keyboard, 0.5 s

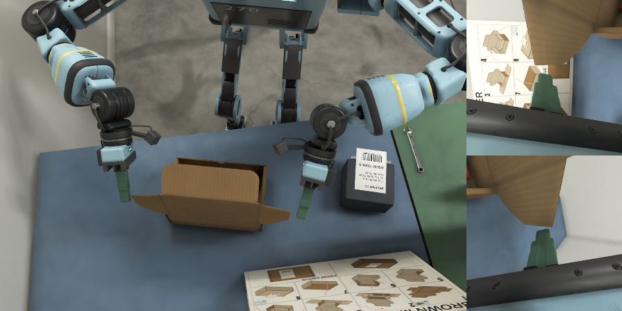R -267 914 291, 6 58 -81, 3 -81 -58, 0. L 127 915 250, -24 57 -79, 16 82 55, 0. Base. Camera 1098, -2 92 39, 100 3 0

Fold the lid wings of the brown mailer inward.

R> d8 s15 q1 L> a17 s15 e1
